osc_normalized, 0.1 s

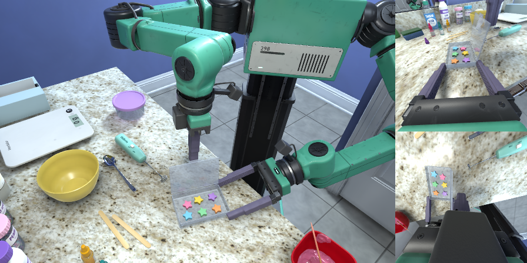R 405 -227 91, 0 0 -100, -92 -39 0, 0. L 449 -146 13, 37 -87 -33, -92 -39 0, 76. Camera 831 -185 539, -75 -6 -66, -12 99 4

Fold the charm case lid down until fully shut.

[0.047, 0.025, 0.007, 0.000, 0.000, 0.000, 0.99, 0.000, 0.000, 0.000, 0.000, 0.000, 0.000, -0.82]
